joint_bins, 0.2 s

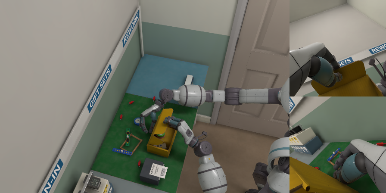R joints 75 14 -40 68 84 -56 14, 849 121 76, -35 75 -57, 91 42 0, 3, tips 21 47 153, 30 70 155, 6 71 154. L joints 42 35 -36 124 -67 -41 92, 726 109 237, 97 -14 -21, -22 -2 -98, 0, tips 22 -50 152, 30 -68 154, 6 -68 154. Torso joints 432. Camera 378 974 1686, 30 -53 -79, -90 -43 -5

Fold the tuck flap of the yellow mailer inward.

128 128 128 128 128 128 128 9 128 128 128 128 128 128 128 128 128 123 125 127 129 125 123 124 1 128 128 128 128 128 128 128 128 128 128
